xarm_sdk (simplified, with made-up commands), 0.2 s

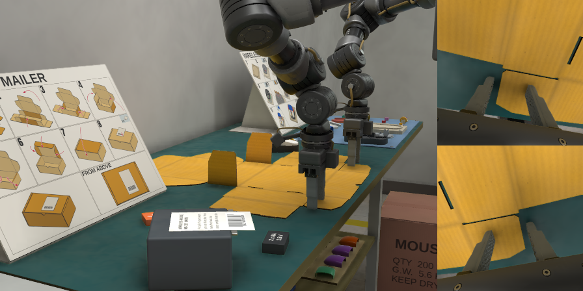R 339 -253 18, 0 7 -100, -3 -100 -7, 50. L 351 143 18, 0 -7 -100, -3 -100 7, 50. Base. Camera 86 1289 379, 39 -90 -20, -92 -39 -1
right.set_servo_cartesian([338.6, -253.2, 17.6, -176.2, -0.1, -1.5])
right.set_gripper_position(388)
left.set_servo_cartesian([351.0, 142.8, 17.8, 176.0, 0.0, -1.8])
left.set_gripper_position(385)
base.move(0.0, 0.0, 0.0)

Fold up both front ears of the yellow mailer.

right.set_servo_cartesian([338.8, -253.2, 13.4, -176.1, -0.1, -1.6])
left.set_servo_cartesian([350.2, 142.3, 13.7, 175.9, 0.0, -1.9])
